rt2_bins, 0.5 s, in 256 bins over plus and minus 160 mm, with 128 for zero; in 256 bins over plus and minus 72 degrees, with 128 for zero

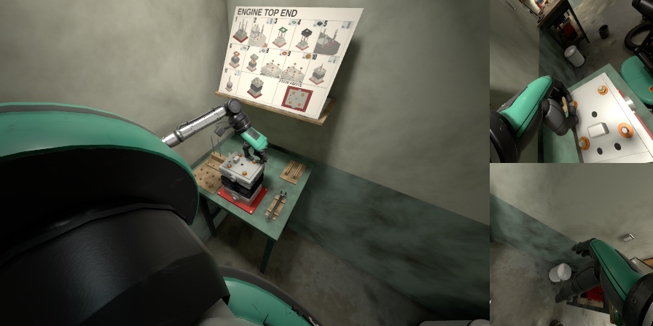R 378 -440 493, 0 0 -100, 100 0 0, 96, tips 15 -12 123, 21 106 124, 4 106 125, -13 107 122, -28 104 102. L 422 339 186, 1 0 -100, -25 97 0, 2, tips 17 -34 106, 18 -58 108, 7 -45 63, -10 -43 56, -22 -42 51. Base. Head 43 45. Camera 64 55 640, 51 48 -71, 68 -73 -1

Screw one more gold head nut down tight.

0 128 128 128 128 128 128 0 128 128 128 128 128 128 128 128 128 128 128 128 128 128 128 128 128 128 128 128 128 229 129 132 128 127 122 128 128 128 128 128 128 128 128 128 128 128 128 128 128 128
